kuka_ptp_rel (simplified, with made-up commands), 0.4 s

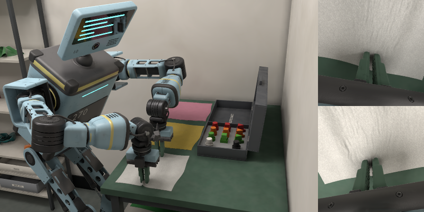R joints 126 36 -105 102 91 -77 -38, 513 -165 14, 0 1 -100, 97 22 0, 8. L joints 126 15 -105 99 92 -76 7, 471 23 13, 1 1 -100, -97 -24 -1, 8. Torso joints 345. Base. Camera 1105 -1007 718, -48 79 -37, 86 50 -5

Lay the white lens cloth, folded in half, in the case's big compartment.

R: PTP_REL {A1 0.00, A2 0.18, A3 0.02, A4 0.16, A5 -0.04, A6 0.05, A7 -0.03}
R: GRIP(4.7)
L: PTP_REL {A1 -0.01, A2 0.04, A3 0.18, A4 -0.05, A5 0.15, A6 0.01, A7 -0.27}
L: GRIP(7.0)
